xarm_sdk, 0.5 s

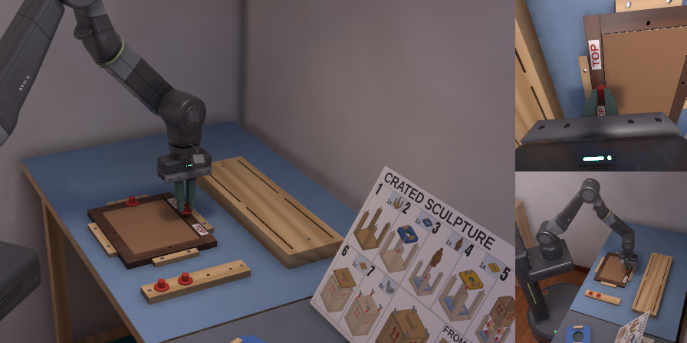R 478 -297 47, 0 0 -100, -76 66 0, 12. Base. Camera -983 -976 905, 85 30 -43, 34 -94 3
arm.set_servo_cartesian([477.9, -297.1, 47.2, -180.0, -0.1, -130.9])
arm.set_gripper_position(92)
base.move(0.0, 0.0, 0.0)

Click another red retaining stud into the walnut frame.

arm.set_servo_cartesian([477.6, -296.6, 37.3, -179.9, 0.0, -130.9])
arm.set_gripper_position(0)
base.move(-0.2, 0.0, 0.0)
